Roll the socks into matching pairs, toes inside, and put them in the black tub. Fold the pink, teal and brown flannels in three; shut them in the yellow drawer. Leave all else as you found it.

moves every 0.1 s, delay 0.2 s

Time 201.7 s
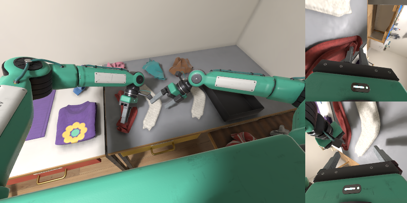C554 R508634343428567483563574524109e632580315 L466644324475561425481420443019e413565319 E488554

L502491508505500499505
L501491504508500497500e493486499
L500492500513500495506e485482497
L499492498516500494500e479479495
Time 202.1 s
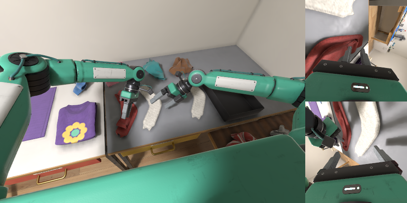C554 R508634342428567483563574524109e632580315 L467641329476566429479425438029e412561320 E488554

L499491497516500495505
L498492496515500495500
L498493496515500495505
L497494494515500495500
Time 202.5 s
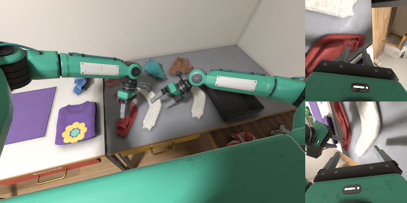C554 R508633343428567483563574525109e632580315 L467637329481581445474442423040e404552317 E488554

L497494492515500495500
L498495494510500496500
L499497497
hold
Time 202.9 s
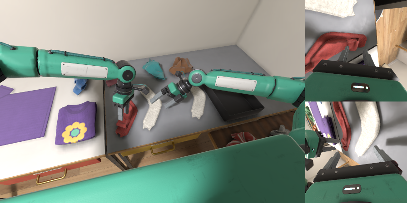C554 R508633343428567483563574524109e632580315 L466634327488593465471463412045e395545313 E488554

hold
R496499495504498500495 L496501490506500498500e492492495
R492500491509496500500 L493501480513500496497e480489488
R490500489511495500495 L491501477515500495500e476491485
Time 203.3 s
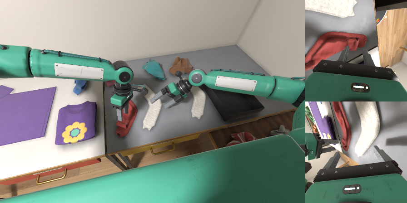C554 R508633343428567483563574524109e632580315 L466634326489594468470466411045e393544312 E488554

R490500489510496500500 L492503478515500495500
R490500490510496500495 L494504481515500495500
R491501490511495500500 L494504483514500495496
R491501490511496500495 L494504485514500495500
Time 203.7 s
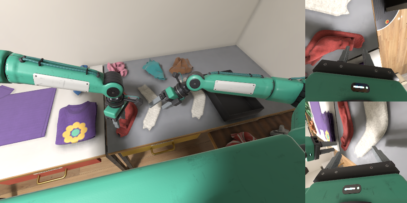C554 R505634339429569488561570538099e631580316 L464635318496599487468487406042e384541307 E488554

R490500490510496499500 L495505486515499495500
R490500490510496499495 L496505487515500495500
R491501490510495500500 L496505490515500495496
R491501490510495500495 L498506494515500495500
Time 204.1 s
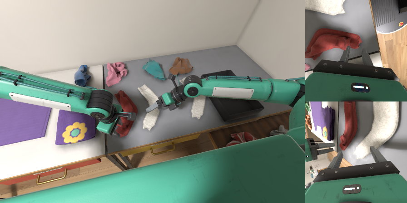C554 R501634335429571494558562552089e629581317 L461638312503600509469510406038e377542301 E488554

R491500490511496500500 L499506496514500495500
R491500490511496500495 L499506498510500497500e494515495
R491500490510496499500 L500506499506500498500e497510498
R491500490510496499495 L501508499504500499500
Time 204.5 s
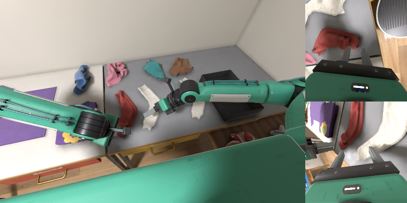C554 R497635331430571500554553565079e627584318 L461640309510595530470532410034e371549297 E488554

R491501490510495500500 L500509500504500499500
R491501490510495500495 L500511500504500499500
R491500490511496500500 L500510501504500498500
R491500490511496500495 L500511501504500498500
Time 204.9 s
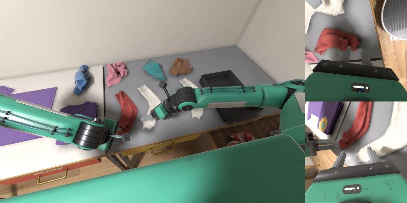C554 R493636327430571506549542576069e624587320 L461644309512592537471539413034e370555296 E488554

R491500490510496500500 L501511502504500499495
R491501490510495499495 L501507502
R491501490510495500500 L501503502501500500495
R491501490510496500495 L501502503
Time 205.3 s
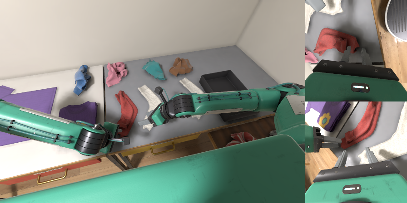C554 R490636324429570512545531584059e621592320 L461649309514590542472544415034e369561295 E488554

R491501490510496500500 L501502502500500500495
R491500490511496500495 L502503503
R491500490511495500500 L502502503501500500495
R492500490510495499495 L502503504
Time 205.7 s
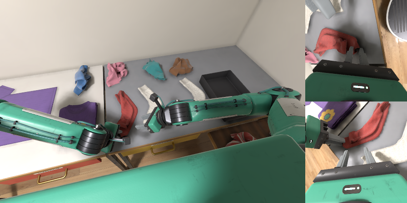C554 R485637320428567518538516591049e617597321 L461650311514589543472545415019e370562296 E488554

R492500491509496500500 L502502503500500499496
R495500494506498500495e493505503 L502503504
R499500498 L502503503501500500497
R500499500500500500495 L502503503501500500500
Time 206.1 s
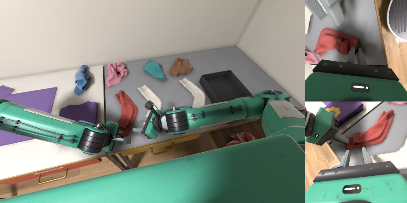C554 R481637316427564523532502595039e613602321 L462651312514589543472545415010e370562296 E488554

L501501501500500500497
R501499499500500500495
L501501500
R500499499500500500495 L501501500
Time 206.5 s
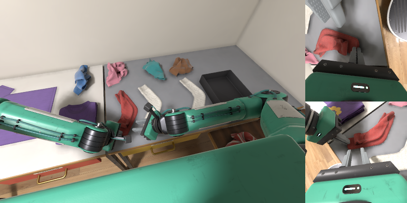C554 R481637315427564524532500595029e612602322 L462651312514589543472545415003e371562297 E488554

hold
R500500500500500500495 L501501500500500499505
hold
R501499499500500500496
